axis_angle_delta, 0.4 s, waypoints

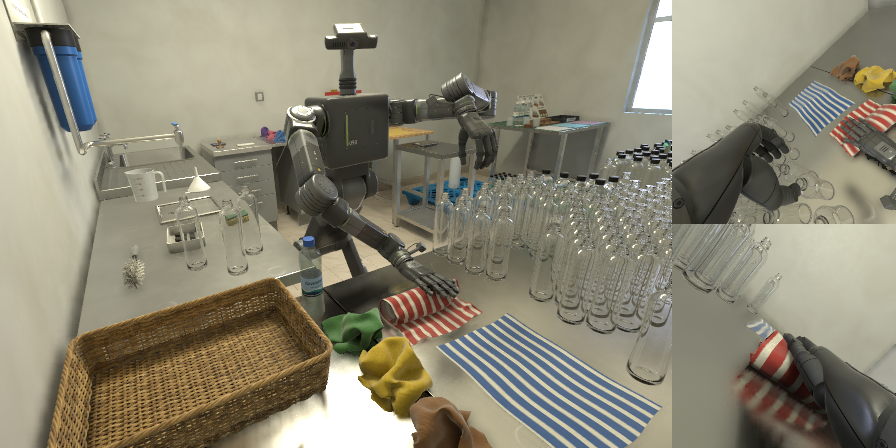R 556 -130 -8, 56 -10 -82, 82 -8 56, 30, tips 56 104 74, 27 143 97, 4 154 102, -17 145 98, -40 124 84. L 504 54 363, 0 0 -100, -97 22 0, 46, tips 15 -16 125, 21 -77 125, 4 -78 126, -13 -78 122, -28 -80 109. Base. Camera 1121 -834 604, -77 52 -38, 57 82 -4

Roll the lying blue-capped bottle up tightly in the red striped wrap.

right position: -0.2 0.0 0.2; rotation: 0.86 0.50 -0.11 0.7; gripper: 2.9; thumb: -0.1 0.0 0.0; index: 0.0 0.0 0.0; ring: 0.0 0.0 0.0; little: 0.1 -0.2 0.1
left position: 0.1 0.0 0.0; rotation: 0.84 0.54 0.04 0.1; gripper: 4.6; thumb: 0.0 0.0 0.0; index: 0.0 0.0 0.0; middle: 0.0 0.0 0.0; ring: 0.0 0.0 0.0; little: 0.0 0.0 0.0
base: 0.0 0.0 0.0
